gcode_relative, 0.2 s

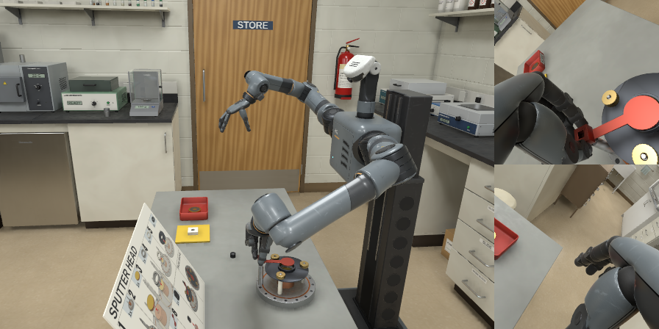R 520 -272 290, 1 -1 -100, 100 0 1, 96, tips 17 -13 122, 29 106 123, 6 107 125, -18 107 121. L 504 466 112, 7 -4 -100, -6 100 -4, 11, tips 16 -29 124, 25 -59 125, 6 -55 125, -14 -43 56. Base. Camera 637 1342 681, -10 -94 -33, -99 10 2

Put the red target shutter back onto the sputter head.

T2 G91 G1 X-0.7 Y0.4 Z-1.1 A1.2 B1.1 C0.1 S0.0
